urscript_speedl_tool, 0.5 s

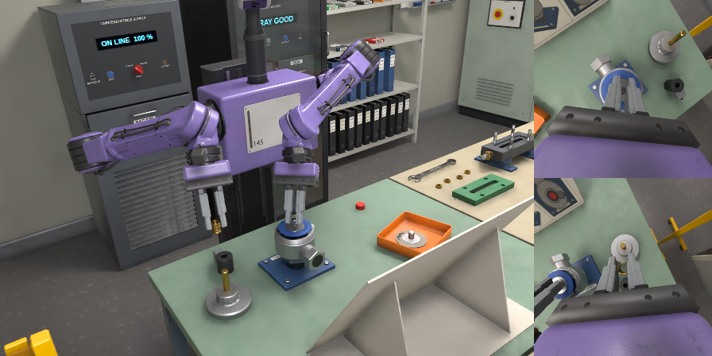R -138 488 806, 12 88 -47, -97 0 -25, 19. L 24 530 873, -12 85 -51, -97 0 23, 13. Camera 666, -3 44 90, 100 7 0

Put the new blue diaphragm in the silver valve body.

speedl(in_tool([0.000, 0.000, 0.000, 0.00, 0.00, 0.00]), a=5) # right
rq_move(255) # right
speedl(in_tool([-0.009, 0.000, 0.016, 0.00, 0.00, 0.00]), a=5) # left
rq_move(254) # left
